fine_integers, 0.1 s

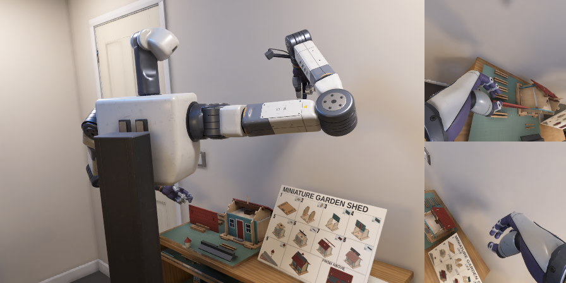R 363 -423 589, 0 0 -100, 100 0 0, 14, tips 15 32 124, 23 61 126, 6 61 125, -10 40 66, -21 39 59. L 565 160 132, -40 -86 -31, -86 23 45, 13, tips 14 -33 124, 23 -61 125, 6 -61 125, -10 -40 66, -22 -39 60. Base. Camera -943 -630 668, 91 39 -15, 38 -92 -7
36306,-42340,58869,-22220,-22155,-37,1407,1504,3229,12445,2331,6141,12561,597,6130,12540,-1022,4028,6554,-2128,3917,5937,56483,16035,13249,13930,-13083,4409,1293,1446,-3284,12420,2338,-6090,12491,585,-6064,12513,-1013,-4046,6618,-2162,-3870,5954,0,0,0

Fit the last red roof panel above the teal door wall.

36331,-42382,58827,-22220,-22156,-43,1438,1515,3213,12448,2333,6212,12565,599,6193,12535,-1027,4028,6526,-2157,3916,5870,56586,17498,11747,12558,-15597,6022,1289,1460,-3293,12421,2336,-6009,12490,566,-6035,12570,-1015,-4061,6615,-2108,-3877,5905,1,1,-1
